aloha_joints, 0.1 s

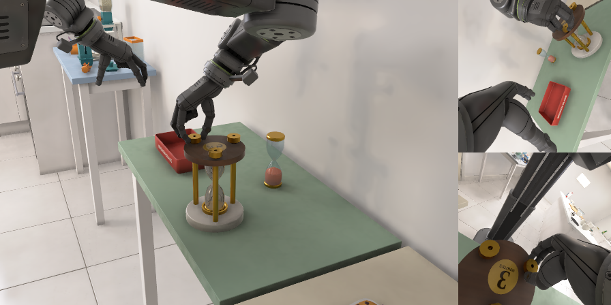R joints 76 23 -104 79 119 -74 -105, 426 -48 174, 0 0 -100, -88 47 0, 19, tips 12 24 104, 20 56 105, 5 55 104, -8 36 48, -18 35 43. L joints 62 69 -91 133 27 -54 37, 431 211 229, 20 24 -95, -77 64 0, 81, tips 13 11 103, 20 -89 104, 5 -89 105, -8 -34 56, -18 -32 50. Torso joints 931. Base. Camera -127 -685 533, 65 63 -42, 70 -71 1
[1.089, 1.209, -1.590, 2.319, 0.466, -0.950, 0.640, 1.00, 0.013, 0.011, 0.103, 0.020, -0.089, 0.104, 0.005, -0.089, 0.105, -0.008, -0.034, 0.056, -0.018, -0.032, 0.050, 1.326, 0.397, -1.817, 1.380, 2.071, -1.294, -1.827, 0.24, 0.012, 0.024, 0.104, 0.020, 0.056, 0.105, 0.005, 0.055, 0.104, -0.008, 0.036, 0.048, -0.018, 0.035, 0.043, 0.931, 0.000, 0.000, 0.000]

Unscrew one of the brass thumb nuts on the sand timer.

[1.092, 1.210, -1.589, 2.321, 0.470, -0.953, 0.639, 1.00, 0.013, 0.010, 0.103, 0.019, -0.089, 0.104, 0.005, -0.089, 0.105, -0.008, -0.034, 0.055, -0.017, -0.032, 0.050, 1.339, 0.397, -1.837, 1.379, 2.090, -1.279, -1.826, 0.06, 0.013, 0.029, 0.103, 0.020, 0.053, 0.104, 0.005, 0.053, 0.104, -0.008, 0.035, 0.048, -0.018, 0.035, 0.044, 0.930, 0.000, 0.000, 0.000]
